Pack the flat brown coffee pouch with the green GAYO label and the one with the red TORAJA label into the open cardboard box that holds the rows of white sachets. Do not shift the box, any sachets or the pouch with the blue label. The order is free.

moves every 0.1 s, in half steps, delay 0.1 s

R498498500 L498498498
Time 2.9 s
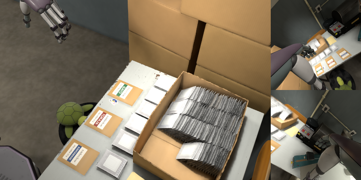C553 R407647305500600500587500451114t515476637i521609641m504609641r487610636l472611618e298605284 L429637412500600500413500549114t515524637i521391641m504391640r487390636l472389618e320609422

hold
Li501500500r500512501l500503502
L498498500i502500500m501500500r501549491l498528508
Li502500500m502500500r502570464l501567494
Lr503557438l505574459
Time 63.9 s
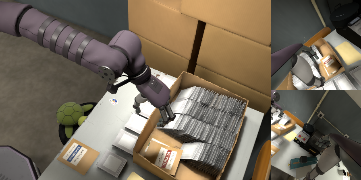C553 R407618305500600500587500451114t515476637i521609641m504609641r487610636l472611618e298575284 L510679362493600503413492549062t515496640i524419641m506420640r491468570l478469563e403608394

hold
hold
hold
hold
hold
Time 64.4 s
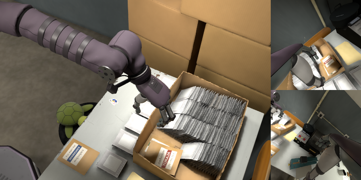C553 R407618305500600500587500451114t515476637i521609641m504609641r487610636l472611618e298575284 L510679362493600503413492549062t515496640i524419641m506420640r491468570l478469563e403608394

done
